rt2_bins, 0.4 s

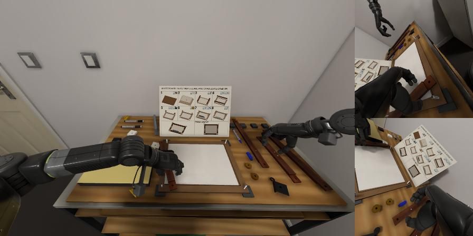R 462 -398 145, 0 0 -100, 82 57 0, 40, tips 15 19 125, 24 74 126, 7 75 125, -10 40 66, -22 39 60. L 403 30 52, 18 2 -98, -18 98 -1, 45, tips 15 -17 124, 24 -77 125, 6 -77 125, -10 -40 66, -21 -39 60. Base. Head 0 30. Camera 136 -2 530, 81 0 -59, 0 -100 0

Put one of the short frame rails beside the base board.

0 128 128 128 128 128 128 148 128 128 128 128 128 128 128 128 128 128 128 128 128 128 128 128 129 132 128 128 128 135 128 128 128 127 128 128 128 128 128 128 128 128 128 128 128 128 128 128 128 128
